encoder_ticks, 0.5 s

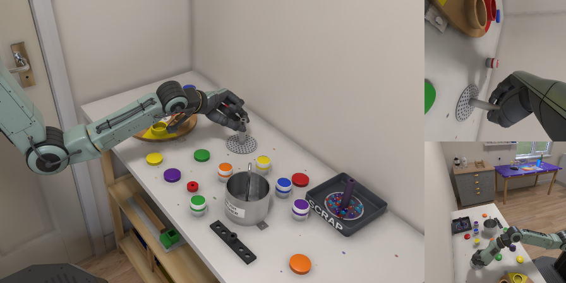R joints 15 12 101 16 -51 -84, 730 -143 77, 60 -56 -57, 68 74 0, 15, tips 19 39 149, 31 72 151, 8 72 151, -14 48 79. Torso joints 625. Base. Camera 78 -927 796, 45 65 -61, 83 -56 2
2213,2184,3191,2235,1462,1087,15,19,39,149,31,72,151,8,72,151,-14,48,79,625,0,0,2048

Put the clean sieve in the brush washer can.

2214,2195,3222,2227,1421,1101,0,21,52,145,29,66,148,7,64,147,-14,48,74,625,0,0,2048
